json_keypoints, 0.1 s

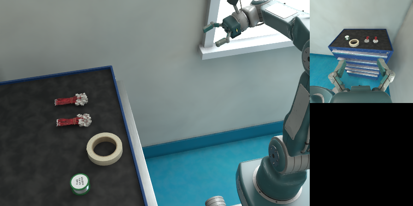R 196 -342 265, 94 19 -29, 19 -98 -2, 70. Camera 608 561 1014, -17 -65 -74, -97 24 2
{"arm": {"points": [83.0, -365.1, 299.1, 187.2, -298.4, 265.8, 204.3, -386.5, 263.6]}}

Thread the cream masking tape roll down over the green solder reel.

{"arm": {"points": [135.0, -347.3, 285.5, 237.1, -281.1, 245.4, 254.0, -369.3, 243.4]}}
